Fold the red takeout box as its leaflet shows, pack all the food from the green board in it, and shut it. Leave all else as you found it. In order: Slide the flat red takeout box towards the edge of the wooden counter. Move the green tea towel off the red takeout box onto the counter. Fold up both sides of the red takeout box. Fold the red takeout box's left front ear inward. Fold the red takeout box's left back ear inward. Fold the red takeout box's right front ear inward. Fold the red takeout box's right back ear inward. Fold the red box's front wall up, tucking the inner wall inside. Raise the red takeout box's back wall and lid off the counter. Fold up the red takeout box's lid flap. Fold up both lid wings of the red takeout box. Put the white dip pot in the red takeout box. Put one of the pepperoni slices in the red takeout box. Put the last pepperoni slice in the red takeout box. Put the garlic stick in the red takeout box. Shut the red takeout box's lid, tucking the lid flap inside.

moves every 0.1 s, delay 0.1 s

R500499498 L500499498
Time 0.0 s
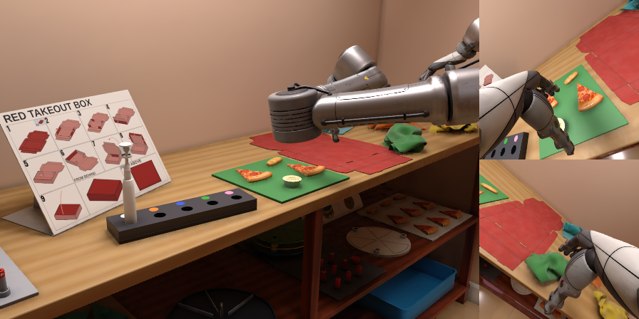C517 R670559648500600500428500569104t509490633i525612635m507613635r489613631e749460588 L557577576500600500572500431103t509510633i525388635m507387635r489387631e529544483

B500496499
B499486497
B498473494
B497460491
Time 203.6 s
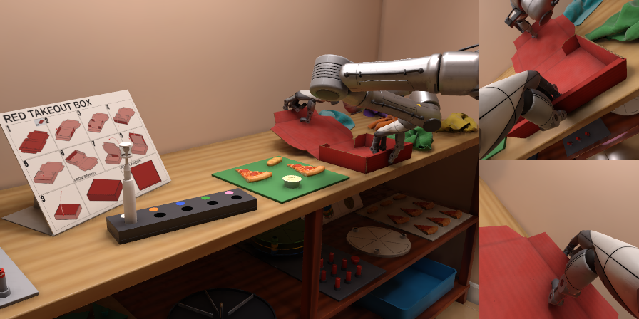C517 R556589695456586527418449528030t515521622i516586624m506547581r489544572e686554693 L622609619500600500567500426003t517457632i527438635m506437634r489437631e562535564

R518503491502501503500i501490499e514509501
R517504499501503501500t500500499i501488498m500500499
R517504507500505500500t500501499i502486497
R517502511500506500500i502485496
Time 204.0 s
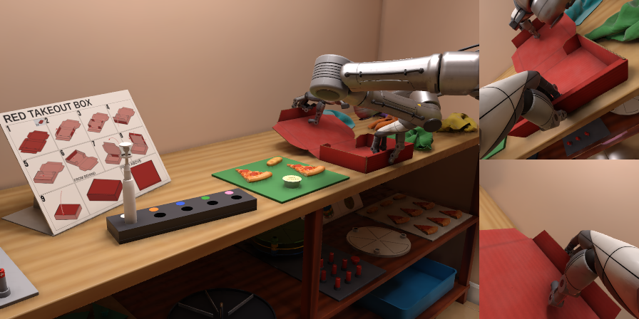C517 R563590693454583531422445530033t514519623i515588625m506547580r489544572e692556693 L623609618500600500567500426003t517458632i527439634m506437634r489436631e562535564

R517501511500506500500i502484496
R517502510500506499500i502485495
R517502509500506499500i502484495m501500502
R518501509500506500500i502485495
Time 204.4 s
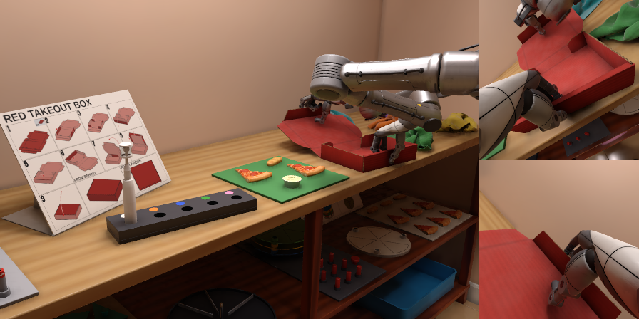C517 R570590699457583535425446537031t515519622i516585624m506547579r489544572e697556694 L623609618500600500567500425004t517458632i526440634m507437634r489435631e562535564

R512497510499505500500i502485494e505496502
R499489513499503498500i503485494e495487503
R488479515497501495500m499501503e486476504 Li496512494r500511496
R486471514494501490500
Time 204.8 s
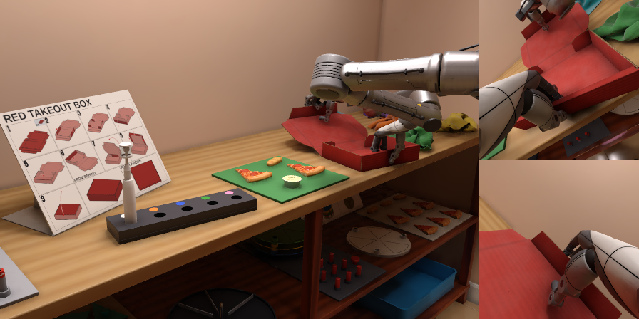C517 R572587704461584536426447542027t515519622i517579623m508546579r489544572e696551696 L623609619500600500566500425004t517459632i526441634m507437634r489434632e562535564

R492462508493501489500
R502454498495501492500i500498499m500501502
R507460491i498508503m500500499e498470503 Li498517493r500508497
R505478493i498511504
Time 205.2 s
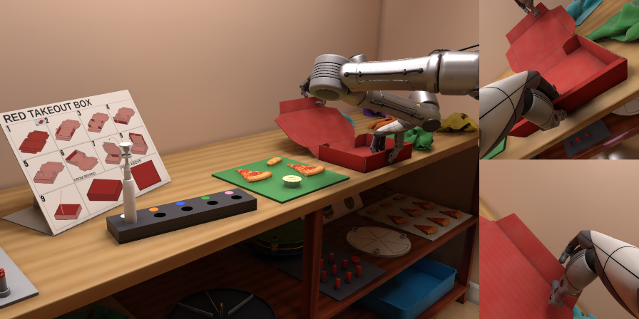C517 R571571706472591529421461547024t515519622i519571619m507547582r489544572e693535698 L622609619500600500567500426003t518457632i524438634m507436634r489436631e562535564

Ri498509503
hold
Ri500502501
hold
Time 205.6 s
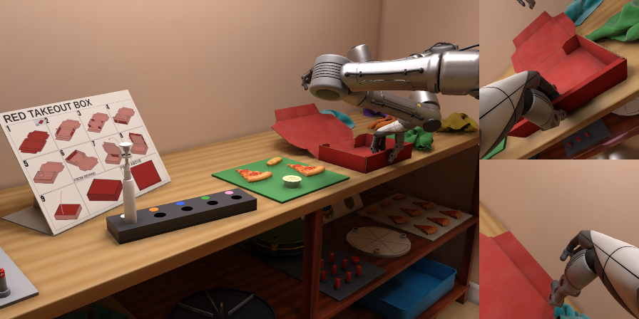C517 R571568705472591529421461547029t515519622i517582623m507547580r489544572e693534698 L622609619500600500567500426003t518457632i525438634m507437634r489436631e562535564

R499500498
R484511496498502498500
R467524493497503495500 Lt508467482i497517493
R460531492497504495500
R463532493497504496500
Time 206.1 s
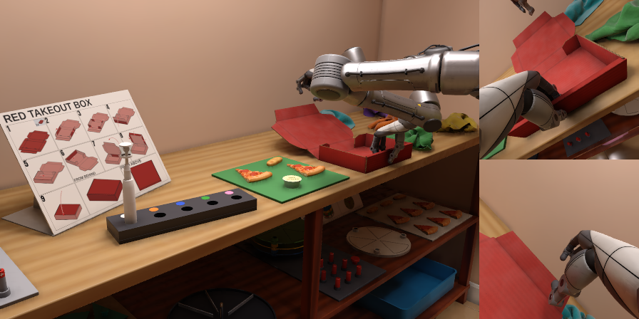C517 R562575703477594527420466550029t515519622i517582624m507547580r489544572e679538693 L622609619500600500567500426003t518457632i525438634m507437634r489436631e562535564

R478531495499502499500e473516487
R493528496502501502500
R505521493503500504500 Lt508467481
R510513488503499505500 Lt508467481
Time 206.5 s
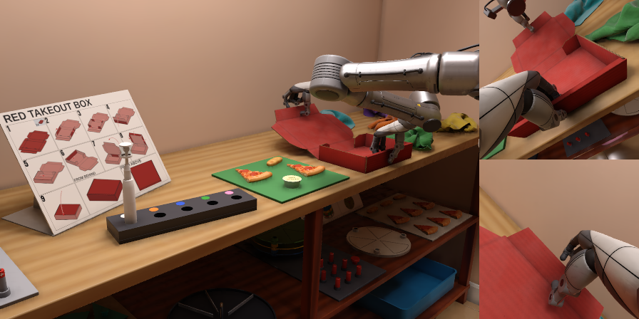C517 R555588702479594527422467553029t515519622i517582624m507547580r489544572e674546690 L622609619500600500567500426003t518457632i525438634m507437634r489436631e562535564

R511505487506499509500 Lt508467481
R509500489509499512500 Lt508467481
R509499489510498513500 Lt509467482m499507498r500508496
R511500487509498512500 Lt509467482
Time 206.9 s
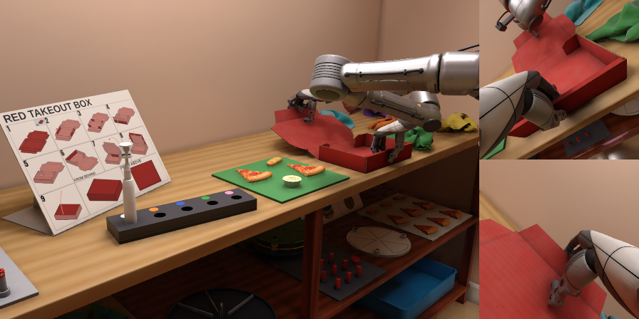C517 R558590697466587536427451547030t515520622i517583624m507547580r489544572e681555691 L622609619500600500567500426003t518457632i525438635m506436634r489436631e562535564

R513503484506499508500i500498499e513516499 Lt509467481
R513506483i500496499e508510499 Lt509467481r500507497
R509506487501500501500i501492498e503506499 Lt509467481
Ri501489498e500504499 Lt509467481
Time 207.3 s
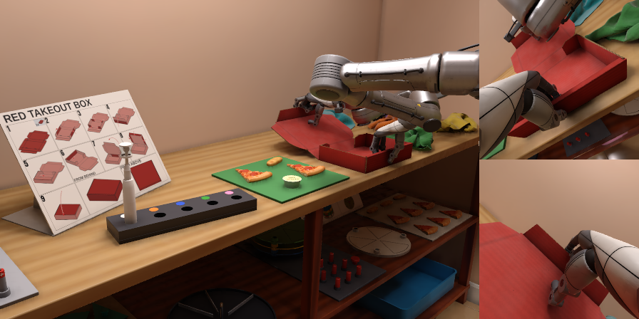C517 R563591692457580542432441543033t515519622i515591625m507547580r489544572e686559691 L622609619500600500567500426003t518457632i525438635m506436635r489436630e562535564

Ri502486498 Lt509467481
Ri502485497 Lt509467481
Ri502485497 Lt509467481i497516493
R500499498i502487497 Lt509467481
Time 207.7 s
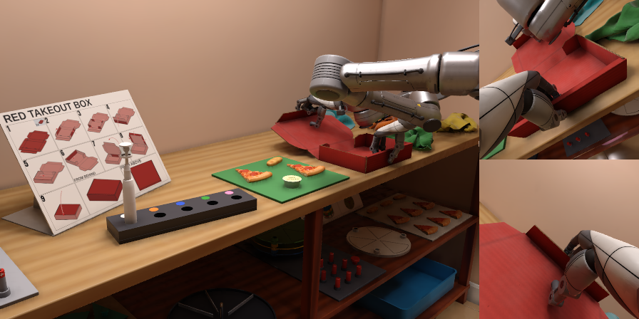C517 R563591691457580542432441543031t515519622i516586624m507547580r489544572e686560691 L622609619500600500567500426003t518457632i525438635m506436635r489436630e562535564

R496494504i502487496 Lt509467481
R490487510499500499500 Lt509467481
R489481512496500495500m500501501 Lt509467481
R491476509493501490500 Lt509467481
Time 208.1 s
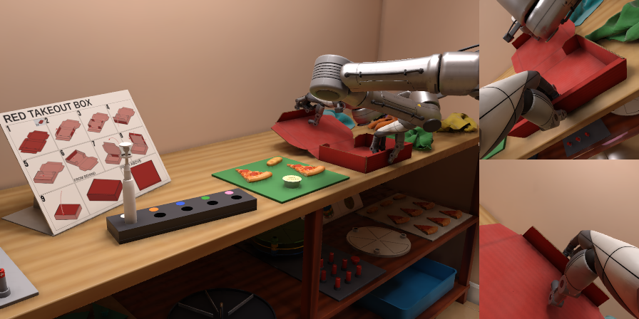C517 R561588694458581541431442544027t515519622i517577622m507547580r489544572e683555691 L622609619500600500567500426003t518457632i524438634m506436635r489436630e562535564

R493473507492502488500i500497499 Lt509467481
R495472505492502488500i499500500e483462502 Lt509467481
R501467498494501491500i499506502e491463503 Lt509467481
R507462491i499507502 Lt509467481
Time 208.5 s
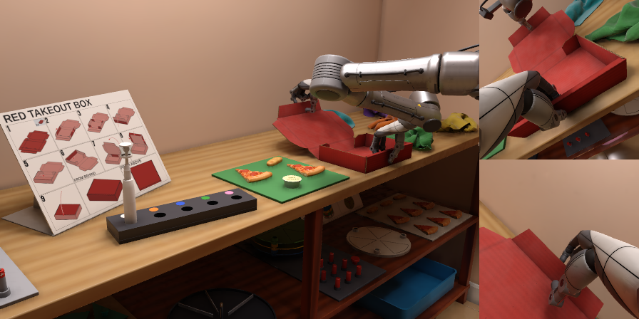C517 R559577697473591531424460551026t515519622i518575621m507548580r489544572e678540693 L622609619500600500567500426003t518457632i524438634m506436635r489436630e562535564

R506473491i499506502 Lt509467481
R502489495m500499500 Lt509467481m500507497
Lt509467481
Lt509467481
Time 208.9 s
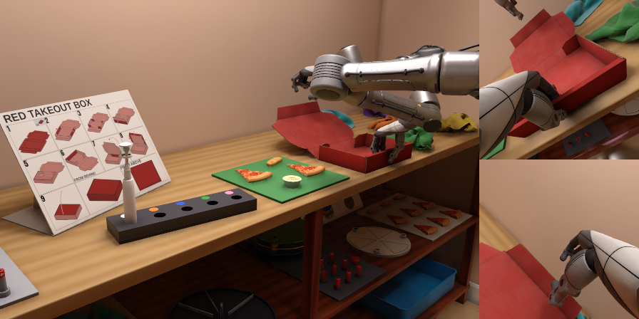C517 R561568695475592530423462551029t515519622i516582624m507547581r489544572e678536693 L622609619500600500567500426003t518457632i524438634m506436635r489436630e562535564

L500499499500500500500t509467481
Lt509467481
Lt509467481
Lt509467481
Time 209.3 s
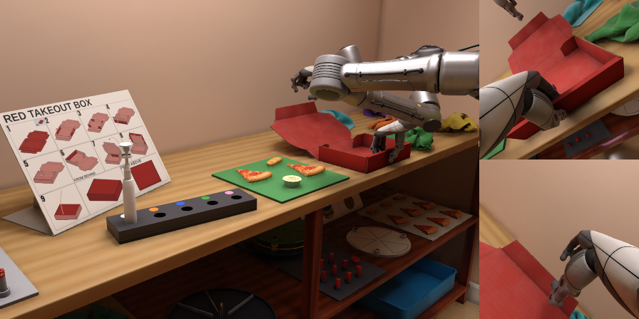C517 R560569695475592530423462551029t515519622i516582624m507547581r489544572e678536693 L622609619500600501567500426003t518456632i524437635m506436634r489437630e562535564

Lt508470485i498516494r500506498
Lt504486494i499507498m500503499r500503499
Lt500501500i501500500m500500501r500500499
Li500499500m500499500r500499500
hold
Lt500500499i499499499m500499499r500499500
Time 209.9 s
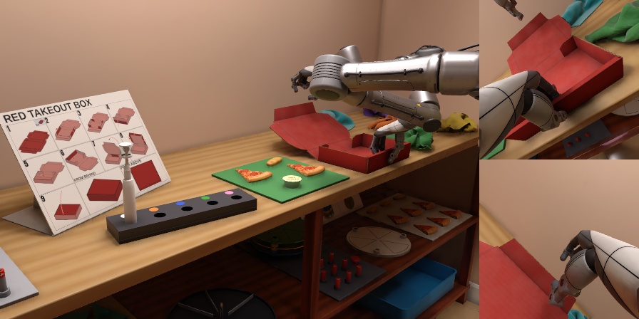C517 R561569695475592530423462551029t515519622i516582624m507547581r489544572e678536693 L622609619500600500567500426007t517459632i524435635m506435635r489436630e562535564

Lt500501500i500498500m500498500r500498500
Lt499506500i500494500m500494500r500494500
Lt498512501i501491500m500492500r500491501
Lt498511501i501494500m500494500r500494501
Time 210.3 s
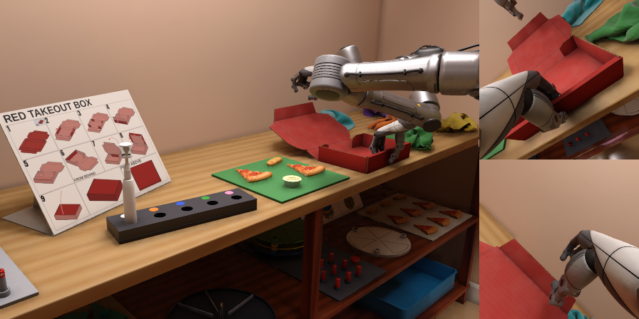C517 R561569695475592530423462551029t515519622i516582624m507547581r489544572e678536693 L622609619500600500567500426016t517463632i524431635m506431635r489431630e562535564

Lt499507502
Li500500501r500499500
R501499499 Lt500502501i500499501m500498501r500498500
R515503503497497498500t500498501i500502501 L500487499t499505500i500495500m500495500r500494500
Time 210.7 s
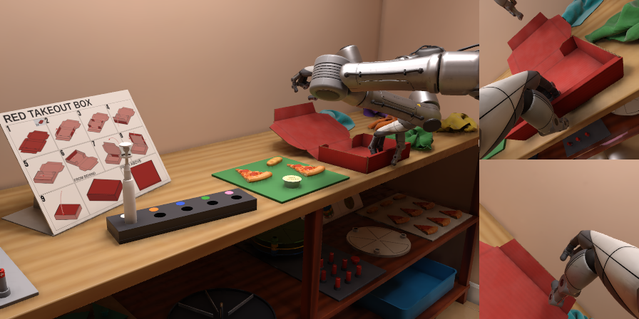C517 R561569695475592530423462551029t515519622i516582624m507547581r489544572e678536693 L622609619500600500567500426030t515473634i525426636m506426635r489426631e562535564

R536508509494494494500 L499469500t500501500i500499500m500499500r500499500
R549511513492493492500i500502501 L495460503499502500500t500502500i500498500m500498500r500498500e492467492
R552511513491493492500t500499501 L488461505499504500500t499505500i500496500m500496500r500496500e489463484
R550511513491492492500 L474468510501509500500t499508500i500492500m500492500r500492500e484468470
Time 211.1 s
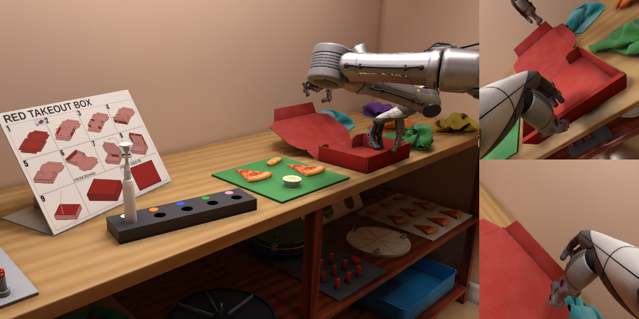C517 R579574700482597518415475547032t514517623i516584625m507547581r489544572e697533699 L620595620500600499565499424038t514476634i525422636m506422635r489421631e559523560

R549512512492492491500 L460475515501513501500i500494500
R548513512492492491500 L452481517501514501500
R549512513491493491500 L451484519502513500500
R536508509493495494500 L451489520502511500500e489491467
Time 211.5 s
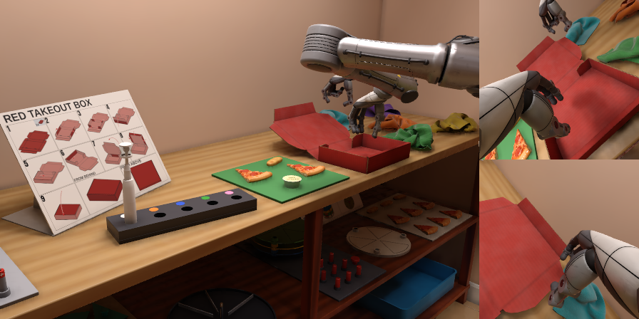C517 R600580705493600505408491539032t514517624i516584625m507547581r489544572e717526700 L601586628500600501549501413050t513483634i525416636m506416635r489415631e552514543

R516502503 L450493521502508500500e494492477
L449495521502507500500
R499499499500500499500 L448497521501507501500
L449498521501506501500
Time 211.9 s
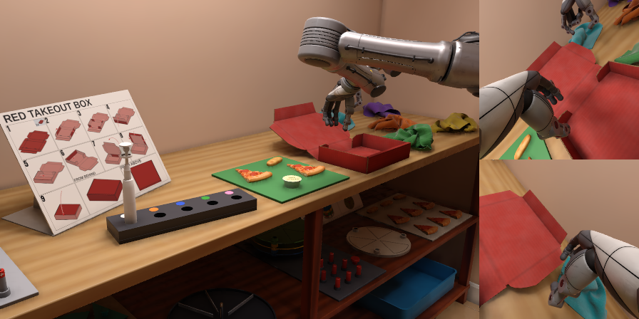C517 R604581706495600502407494537032t514517624i516584625m507547581r489544572e720524699 L579583638500600502538502407050t513483634i525416636m506416635r489415631e550511535

L450497521502506500500e500499499
L450497521502507501500e501497502
L450497521502507501500e503496508
L450497521502506501500
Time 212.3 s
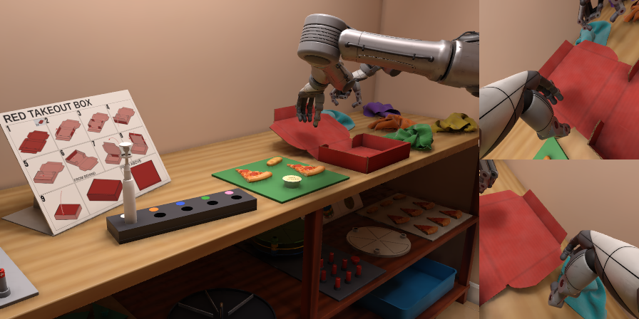C517 R604581706495600502407495537032t514517624i516584625m507547581r489544572e720524699 L557582648500600503528503404050t513483634i525416636m506416635r489415631e550509536

L450498521502506501500
L464498514501504501500
L485499505501502501500
hold
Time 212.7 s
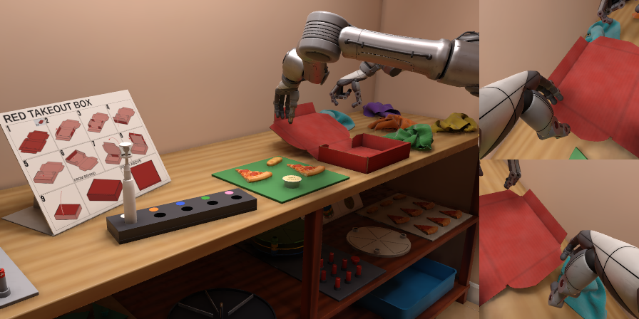C517 R604581706495600502407495537032t514517624i516584625m507547581r489544572e720524699 L543581655500600505521505402050t513483634i525416636m506416635r489415631e552508541

hold
hold
hold
hold
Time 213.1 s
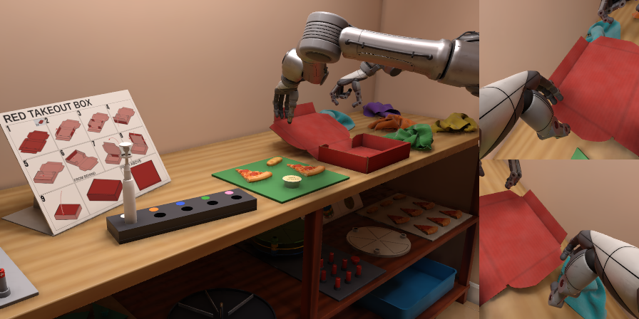C517 R604581706495600502407495537032t514517624i516584625m507547581r489544572e720524699 L543581654499600505521505402050t513483634i525416636m506416635r489415631e552508541

L502499497
hold
hold
hold
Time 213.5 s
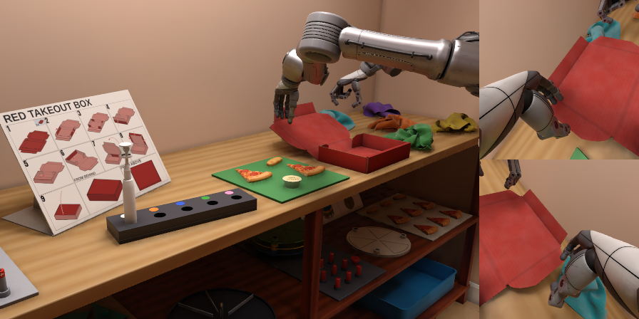C517 R604581706495600502407495537032t514517624i516584625m507547581r489544572e720524699 L543581654499600505521505402050t513483634i525416636m506416635r489415631e552508540

hold
Lt500501500i500497500m500502499
Lt499508501i498489502m499516492r499509498
Lt497518501i495480501m499530475r499526484
Lt496523499i494479499m500532458r500540459
Lt497518498i494485497m502517460r501527451
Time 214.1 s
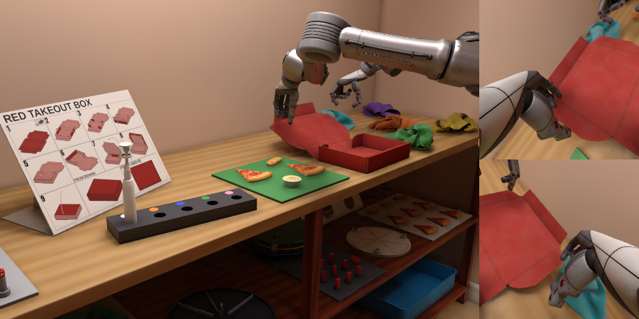C517 R604581706495600502407495537032t514517624i516584625m507547581r489544572e720524699 L543581654499600505521505402060t511496635i521399637m505441616r488437620e552508540

Lm501506477r501511462
Lm501501490r501502485
Lm500501495r501500493
hold
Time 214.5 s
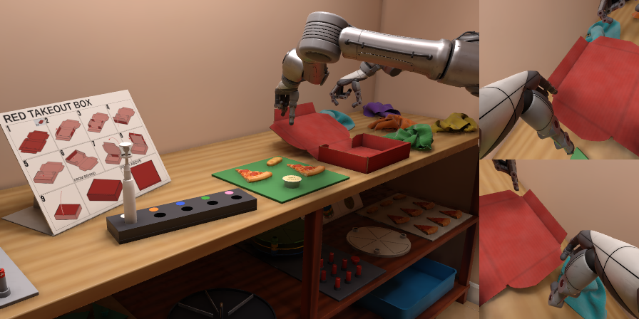C517 R604581706495600502407495537032t514517624i516584625m507547581r489544572e720524699 L543581654499600505521505402072t509510633i517389635m507453583r489457575e552508540

Le499509503
Re496498500 Le495526498
Le494536497
L500500498e495540496
